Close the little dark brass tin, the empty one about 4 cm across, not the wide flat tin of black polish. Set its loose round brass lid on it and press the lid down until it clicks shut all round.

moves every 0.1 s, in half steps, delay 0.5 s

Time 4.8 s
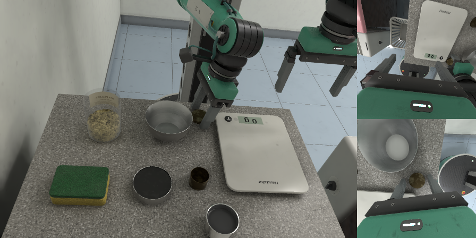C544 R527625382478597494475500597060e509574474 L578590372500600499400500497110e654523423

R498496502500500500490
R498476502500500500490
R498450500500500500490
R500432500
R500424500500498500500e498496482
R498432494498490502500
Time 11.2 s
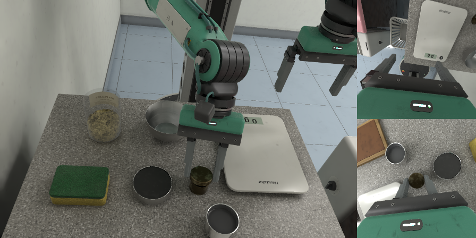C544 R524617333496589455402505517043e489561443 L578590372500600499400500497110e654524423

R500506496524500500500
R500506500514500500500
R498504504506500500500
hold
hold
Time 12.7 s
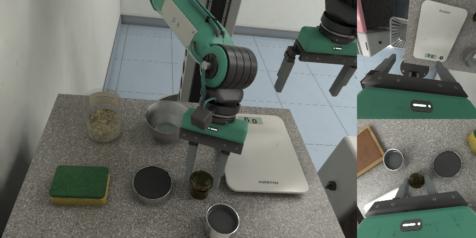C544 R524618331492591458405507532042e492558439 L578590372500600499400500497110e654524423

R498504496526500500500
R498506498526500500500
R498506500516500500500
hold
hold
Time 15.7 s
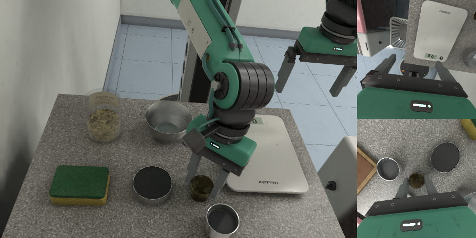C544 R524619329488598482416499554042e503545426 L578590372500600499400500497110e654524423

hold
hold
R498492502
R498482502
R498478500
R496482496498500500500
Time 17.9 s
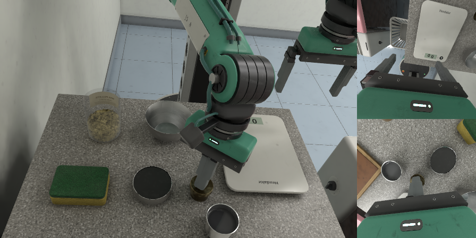C544 R523616328488598481416500554000e502545426 L578590372500600499400500497110e654524423

hold
R498506504
R498512504
R498518504
R498524506
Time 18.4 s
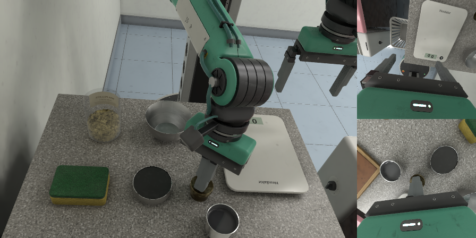C544 R523617328488597481416500554000e503544426 L578590372500600499400500497110e654524423

R498530506
R498536506
R498538504
R496542506
R496546506
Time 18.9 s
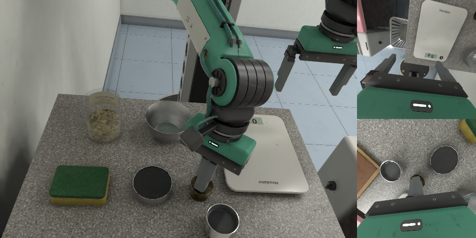C544 R523617328488597481416500554000e503543425 L578590372500600499400500497110e654524423

L498502494
hold
R496548506500502500500
hold
hold
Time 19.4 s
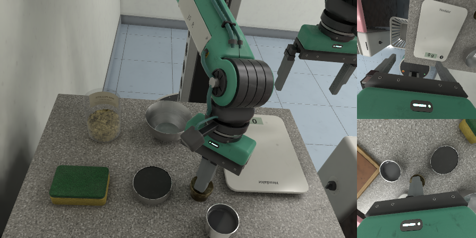C544 R523617328488597481416500554000e504541424 L578590373500600499400500497110e654524423

R496524506
R496502506
R498478506
R500452510498500498540 L500494506
R508426524498500500540
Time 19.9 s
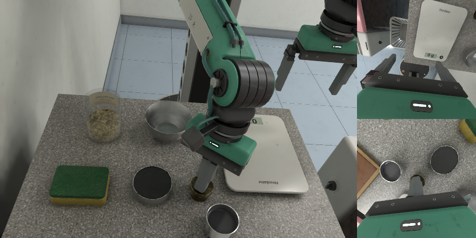C544 R523617327487597481416500554000e505541423 L578590373500600499400500497110e654524423

R517422538500500500540
R525438544500500500528
R527458546
R525474540
R519484532
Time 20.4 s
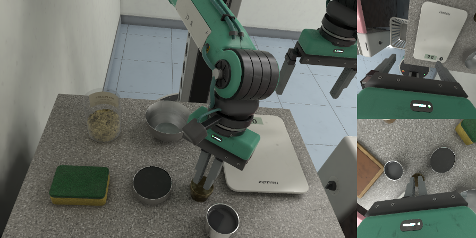C544 R524611328488597481416500554021e502546427 L578590371500600500400500497110e654524423

R510492520
L498498504
hold
R498498502
hold
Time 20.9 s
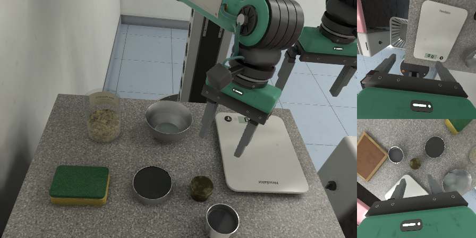C544 R530598339488597481416500554060e500554435 L578590372500600499400500497110e654524423

hold
hold
hold
hold
hold
hold
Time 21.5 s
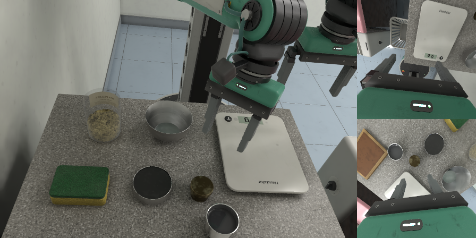C544 R531598340488597481416500554060e501555436 L578590372500600499400500497110e654524423

hold
hold
hold
hold
hold
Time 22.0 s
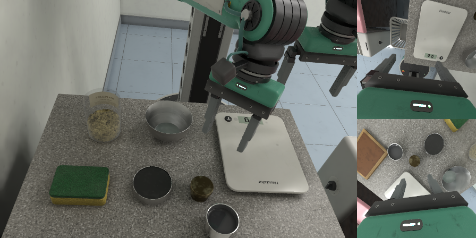C544 R531598340488597481416500554060e501555436 L578590372500600499400500497110e654524423

hold
hold
hold
hold
hold
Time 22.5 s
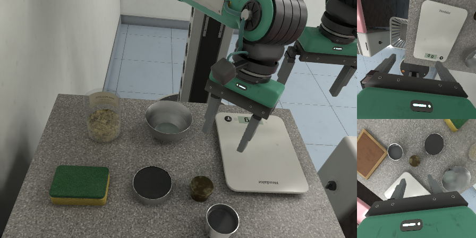C544 R531598340488597481416500554060e501555436 L578590372500600499400500497110e654524423

done
